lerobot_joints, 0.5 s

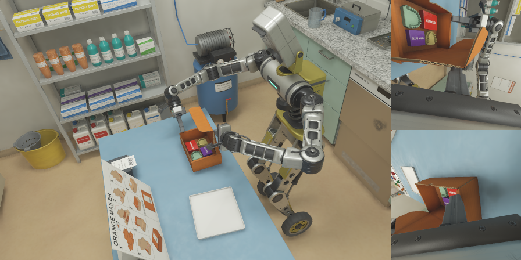R joints 70 32 -64 63 107 -77 -156, 566 -115 88, 0 67 -74, -1 -74 -67, 0. L joints 83 61 -85 106 -38 47 16, 444 94 199, 7 -91 -41, -14 -42 90, 0. Torso joints 399. Base. Camera 758 1111 1165, -16 -73 -66, -95 30 -11
{"right_j1.pos": 70.3, "right_j2.pos": 32.0, "right_j3.pos": -64.0, "right_j4.pos": 62.8, "right_j5.pos": 106.5, "right_j6.pos": -76.8, "right_j7.pos": -156.3, "right_grip.pos": 0, "left_j1.pos": 83.1, "left_j2.pos": 60.5, "left_j3.pos": -84.5, "left_j4.pos": 105.5, "left_j5.pos": -38.5, "left_j6.pos": 46.9, "left_j7.pos": 15.9, "left_grip.pos": 0, "t1.pos": 399.1, "forward.pos": 0.0, "left.pos": 0.0, "turn_left.pos": 0.0}

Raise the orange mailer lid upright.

{"right_j1.pos": 70.1, "right_j2.pos": 31.8, "right_j3.pos": -64.3, "right_j4.pos": 62.6, "right_j5.pos": 106.3, "right_j6.pos": -76.7, "right_j7.pos": -156.5, "right_grip.pos": 4, "left_j1.pos": 82.4, "left_j2.pos": 58.0, "left_j3.pos": -83.9, "left_j4.pos": 101.2, "left_j5.pos": -38.2, "left_j6.pos": 48.3, "left_j7.pos": 14.6, "left_grip.pos": 0, "t1.pos": 398.9, "forward.pos": 0.2, "left.pos": 0.0, "turn_left.pos": 0.0}
